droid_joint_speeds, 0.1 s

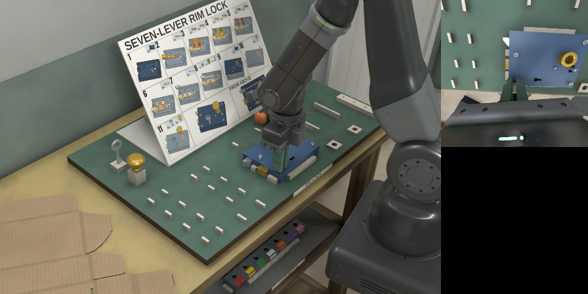R joints -4 32 123 0 26 7, 357 -44 882, 0 0 -100, -7 -100 0, 8. Torso joints 480. Base. Camera -36 885 1694, 40 -68 -61, -85 -52 2

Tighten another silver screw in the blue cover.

[0.00, 0.00, 0.00, 0.02, 0.00, 2.19, 1.00, 0.000, 0.000, 0.000, 0.00]
